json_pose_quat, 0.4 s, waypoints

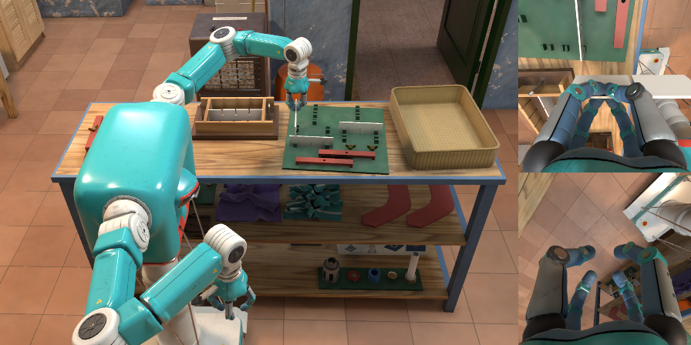R 298 -402 213, 0 0 -100, 0 100 0, 34, tips 0 -24 123, 24 0 123, 0 24 123, -24 0 123. L 453 394 232, -1 1 -100, 68 -73 -2, 3, tips 0 7 122, 7 0 123, 0 -9 122, -9 0 122. Base. Camera 429 -1112 1240, -6 75 -65, 100 4 -4
{"right": {"position": [0.298, -0.402, 0.213], "rotation": [0.001, 0.001, 1.000, 0.000], "gripper": 0.034, "thumb": [0.000, -0.024, 0.123], "index": [0.024, 0.000, 0.123], "middle": [0.000, 0.024, 0.123], "ring": [-0.024, 0.000, 0.123]}, "left": {"position": [0.453, 0.394, 0.232], "rotation": [0.009, -0.930, -0.367, 0.004], "gripper": 0.003, "thumb": [0.000, 0.007, 0.122], "index": [0.007, 0.000, 0.123], "middle": [0.000, -0.009, 0.122], "ring": [-0.009, 0.000, 0.122]}, "base": [0.000, 0.000, 0.000]}

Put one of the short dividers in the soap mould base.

{"right": {"position": [0.298, -0.402, 0.212], "gripper": 0.035, "ring": [-0.025, 0.000, 0.123]}, "left": {"position": [0.387, 0.535, 0.200], "rotation": [0.009, -0.929, -0.370, 0.004], "gripper": 0.000, "thumb": [-0.001, -0.014, 0.107], "index": [-0.027, 0.000, 0.090], "middle": [-0.002, 0.023, 0.095], "ring": [0.024, 0.000, 0.093]}}
